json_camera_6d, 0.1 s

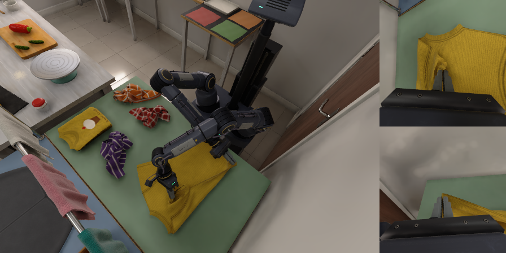R 220 180 924, 65 75 8, -66 62 -43, 3. L -87 331 868, 19 89 40, -66 -19 73, 3. Base. Camera 1747, 7 -51 -86
{"right": {"position": [0.220, 0.180, 0.924], "rotation": [0.375, -0.225, -0.899, -0.656, 0.621, -0.429], "gripper": 0.003}, "left": {"position": [-0.087, 0.331, 0.868], "rotation": [-0.730, 0.405, -0.551, -0.656, -0.189, 0.731], "gripper": 0.003}, "base": [0.000, 0.000, 0.000]}

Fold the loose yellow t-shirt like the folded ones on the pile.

{"right": {"position": [0.221, 0.180, 0.921], "rotation": [0.340, -0.266, -0.902, -0.656, 0.620, -0.430], "gripper": 0.003}, "left": {"position": [-0.087, 0.331, 0.868], "rotation": [-0.730, 0.404, -0.551, -0.656, -0.188, 0.731], "gripper": 0.003}, "base": [0.000, 0.000, 0.000]}
